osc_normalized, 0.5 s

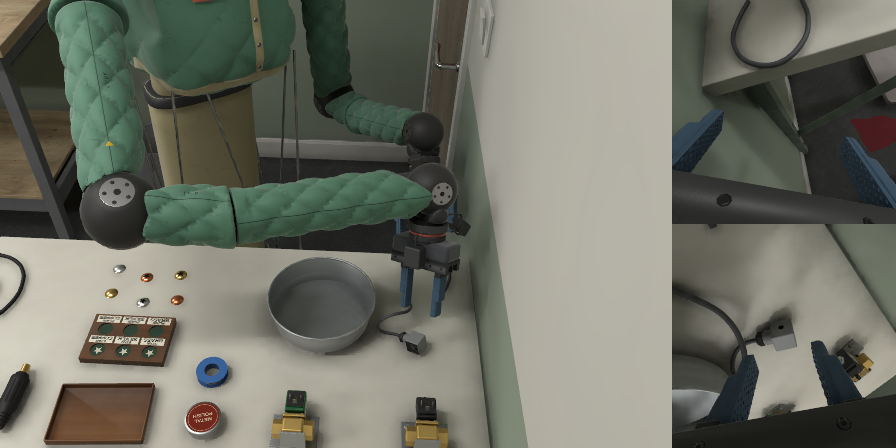R 787 79 80, 39 -29 -87, 88 38 27, 51. L 564 256 -1, 64 -35 -68, -73 -56 -39, 110. Camera 1372 -425 989, -63 36 -69, 50 87 0

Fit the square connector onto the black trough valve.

[0.085, -0.068, -0.191, -0.008, 0.015, 0.014, 0.35, -0.003, -0.003, 0.000, 0.000, 0.000, -0.001, -1.00]
